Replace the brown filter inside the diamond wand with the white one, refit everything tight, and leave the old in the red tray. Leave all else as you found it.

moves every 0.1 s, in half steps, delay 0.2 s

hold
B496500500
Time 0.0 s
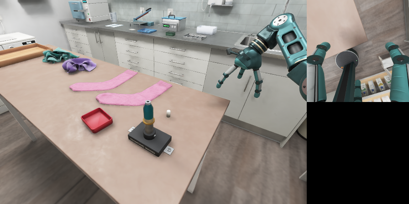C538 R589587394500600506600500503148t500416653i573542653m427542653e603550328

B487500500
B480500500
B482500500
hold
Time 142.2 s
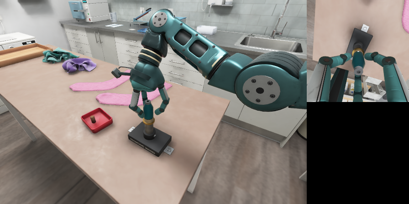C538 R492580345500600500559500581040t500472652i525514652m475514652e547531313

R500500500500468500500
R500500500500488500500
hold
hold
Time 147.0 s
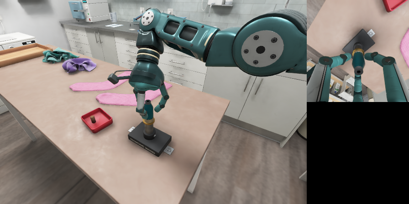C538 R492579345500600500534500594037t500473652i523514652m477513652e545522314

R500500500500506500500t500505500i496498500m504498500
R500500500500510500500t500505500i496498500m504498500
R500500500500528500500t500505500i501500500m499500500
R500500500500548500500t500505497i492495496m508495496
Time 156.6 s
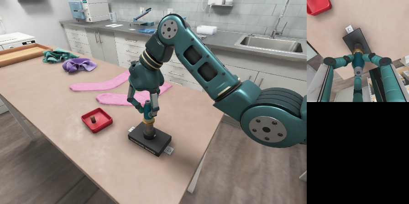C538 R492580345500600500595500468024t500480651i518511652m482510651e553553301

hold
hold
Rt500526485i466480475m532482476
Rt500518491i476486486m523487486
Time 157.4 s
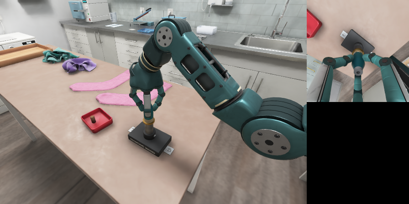C538 R492580345500600500589500454027t500479652i519511652m481511652e552554299

R501500499500490500500t500499499i501501499m498501499
R501500499500480500500t500496499i504502499m496502499
R500500500500448500500t500495500i504502500m496503500
R500500500499418499500t500494501
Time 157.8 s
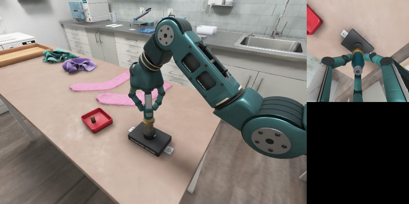C538 R492580345500600500593500463032t500476651i521512652m479512652e552554300

R500500500499400499500t500497501m498501501
R500500503499392501500
R500500503499390501500
R499498501499394501500m499500500
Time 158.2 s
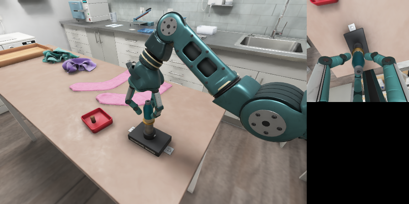C538 R492580345501600500595499532040t500471652i524514652m476514652e552546307

R499498499499414501500
R499498499499436501500
R500500500500446500500
R500500500501450501500
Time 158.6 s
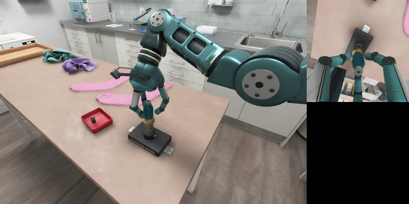C538 R492580345500600500551500586041t500471652i524514652m475514652e547531313

R500500500500466500500
R500500500500486500500
hold
hold
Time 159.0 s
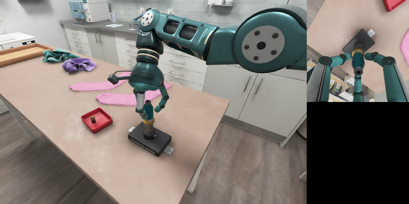C538 R492580345500600500532500595041t500471652i524514652m475514652e544519315

R500500500500504500500t500501500i499499500m501499500
R500500500500506500500t500504500i496498500m504498500
R501500499500506500500
R500500500500506500500t500504500i496498500m504498500
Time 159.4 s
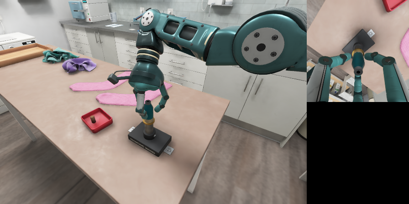C538 R492580345500600500535500594036t500473652i523513652m477513652e545521314

R500502500500508500500t500504500i496498500m504498500
R500500500500512500500t500504500i496498500m504498500
R500500500500526500500t500504500i499500500m504498500
R500500500500546500500t500504500m499500500
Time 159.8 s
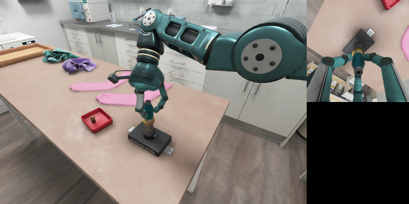C538 R492580345500600500540500592029t500477652i520512653m480512653e546525314

R501500499500570500500t500505498i492495497m508496497
R500502500500588500500t500516492i477487487m522487487
R500502500500594500500t500526485i465480475m535480475
R501500499500596500500t500529482i463478470m537479471
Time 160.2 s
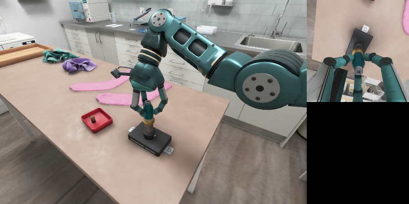C538 R492580345500600500584500554025t500480652i519511652m481511652e550540310

R501500499500596500500i463479471
R501498499500596500500
R501498499500596500500
R501498499500588500500
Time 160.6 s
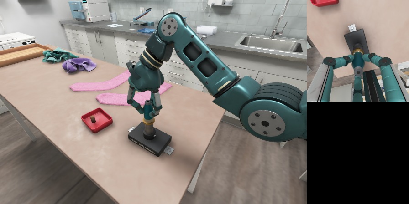C538 R492580345500600500600500494024t500481651i518511652m482510652e553551303

R501498499501556499500
R500498497501520499500
hold
hold
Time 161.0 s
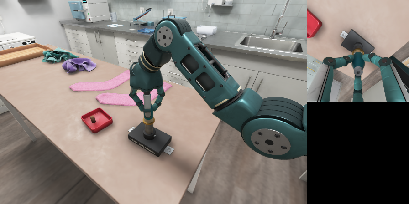C538 R492580345500600500588500453024t500481651i518511652m482510652e552554299

R503498497500496500500t500515493i479488489m520489489
R503498497500494500500t500501500i499500500m501500500
R501498499500494500500t500499500i501500500m499500500
R501498499499494499500t500499500i501501500m499501500
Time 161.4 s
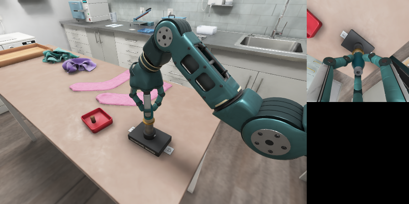C538 R492580345500600500589500455026t500480652i519511652m482511652e552554299

R501500499499490499500t500499499i501501499m499501499
R501500499500480500500t500498499i501501499m498501499
R501500499500450500500t500495500i504502500m496502500
R501500499500418500500t500494500
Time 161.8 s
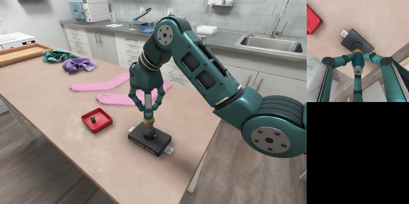C538 R492580345500600500595500468031t500476652i521512652m479512652e552553300

R500500500500400500500t500495501m497502501
R500500503499392501500t500498500
R500500503499390501500
R499498501499394501500t500501500
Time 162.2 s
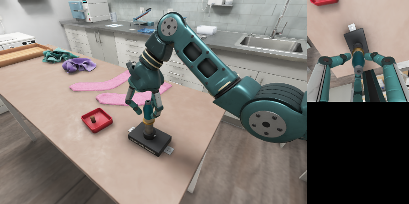C538 R492580345501600500595499532040t500471652i524514652m476514652e552547307

R497498500499414501500
R497498500500436500500
R500500500500446500500
R500500500500448500500
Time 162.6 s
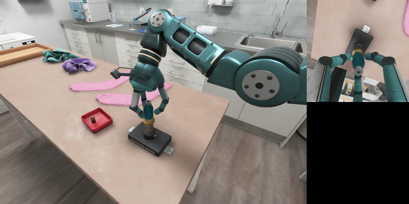C538 R492580345500600500551500586039t500472652i524514653m476514652e547531313

R501500499500466500500
R501500499500486500500
hold
hold
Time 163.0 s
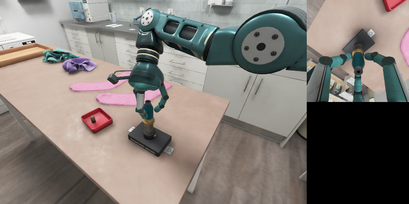C538 R492580345500600500532500595039t500472652i524514653m476514652e544519315

R500500500500504500500t500501500i498499500m501499500
R500500500500506500500t500504500i496497500m504497500
R500500500500506500500
R500500500500506500500t500504500i495497500m504497500
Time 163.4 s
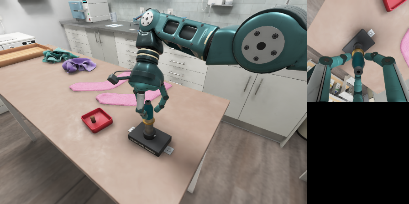C538 R492580345500600500534500594037t500473652i523513653m477513653e545521314

R501500499500508500500t500504500i495497500m505497500
R500500500500512500500t500504501i499500500m501500500
R500500500500526500500t500504500
R500502500500546500500t500504498i492495496m508495496
